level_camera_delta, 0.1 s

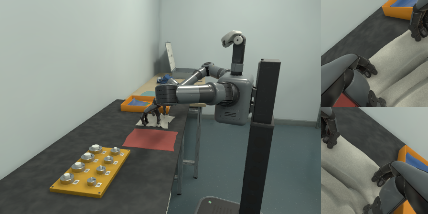R -2 502 1561, 10 99 -8, -98 11 16, 56, tips 17 10 124, 27 84 124, 6 82 125, -16 84 121. L -42 503 1388, 13 99 4, 95 -11 -29, 60, tips 17 -10 123, 27 -84 124, 6 -89 123, -16 -84 121. Base. Camera 523, 0 28 96, 100 -2 0

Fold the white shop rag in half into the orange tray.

R498502501500500500505t500500500i500500500m500509501r500500500 L498502500500500500502t500500500i500500500m500496502r500500500 B500500500
